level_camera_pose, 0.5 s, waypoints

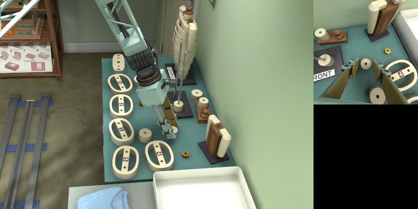R 123 972 960, 41 91 -11, -25 0 -97, 53. Base. Camera 1010, 4 66 75, 100 -7 0
R531743490541591489475500403053 B500500500

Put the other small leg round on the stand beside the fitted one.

R531744490541591490475500403025
